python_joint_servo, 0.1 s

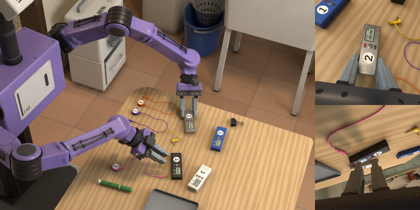R joints 99 17 75 90 37 61 -114, 626 60 60, 68 29 -67, -24 96 16, 19. L joints 128 5 -27 86 92 -73 75, 594 327 20, 34 -55 -77, -85 -53 0, 37. Torso joints 616. Camera 1136 -936 1530, -32 60 -73, 87 49 2
right.servo_j([1.727, 0.290, 1.307, 1.579, 0.647, 1.057, -1.988])
right.gripper.move(0.019)
left.servo_j([2.237, 0.089, -0.475, 1.507, 1.601, -1.282, 1.314])
left.gripper.move(0.037)
torso.move(0.616)

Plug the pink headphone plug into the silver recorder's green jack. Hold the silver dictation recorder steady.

right.servo_j([1.764, 0.400, 1.270, 1.596, 0.854, 0.908, -2.350])
left.servo_j([2.236, 0.089, -0.475, 1.506, 1.601, -1.283, 1.315])
left.gripper.move(0.027)
